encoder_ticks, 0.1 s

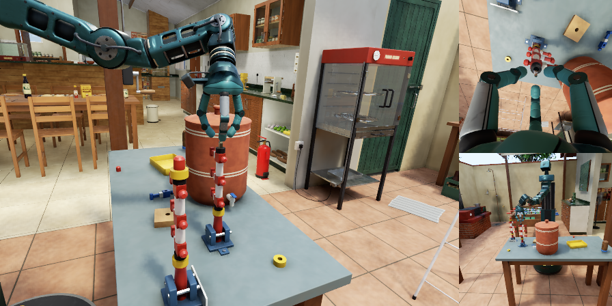R joints 13 62 47 -41 -100 -106, 636 -200 311, 1 -1 -100, 12 99 -1, 35, tips 0 -26 152, 22 13 153, -23 13 153. Torso joints 736. Base. Camera 492 -815 456, 25 92 -30, 97 -25 4
2193,2752,2580,1583,910,837,35,0,-26,152,22,13,153,-23,13,153,736,0,0,2048

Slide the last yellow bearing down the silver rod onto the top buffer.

2194,2765,2588,1580,893,822,35,0,-26,152,22,13,153,-23,13,153,736,0,0,2048
